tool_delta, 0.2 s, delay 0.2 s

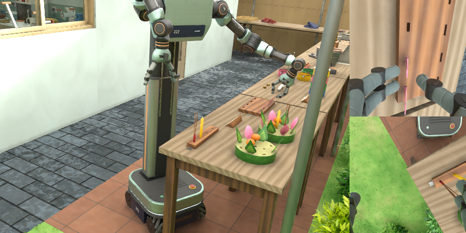R -38 440 1537, 0 100 0, 84 0 54, 126, tips 0 -75 146, 12 74 147, -12 74 147. L 690 654 2134, -38 90 23, -77 -45 46, 22, tips 0 20 145, 12 -19 146, -12 -19 147. Base. Camera 763, 2 37 93, 100 -6 0

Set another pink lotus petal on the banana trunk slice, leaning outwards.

R500500500 L499499521501498500492t500496500i500504500m500505500 B500500500
